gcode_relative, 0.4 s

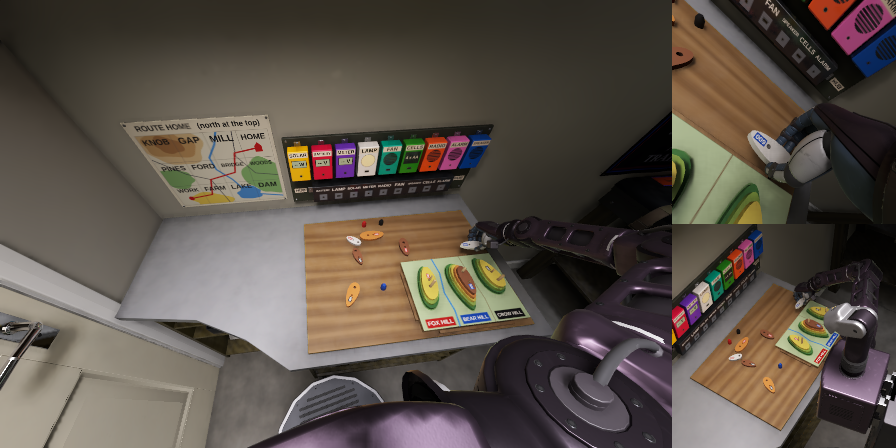R 389 -569 82, 0 0 -100, 98 -20 0, 22, tips 14 21 104, 17 56 105, 4 55 105, -10 51 102, -24 52 92. Base. Head -17 50. Camera 123 -27 670, 62 -19 -77, -29 -96 0

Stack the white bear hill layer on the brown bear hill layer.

G91 G1 X-15.3 Y18.8 Z17.3 A-0.2 B-0.2 C16.3 S7.0
M100 (thumb) -0.8 1.3 0.2
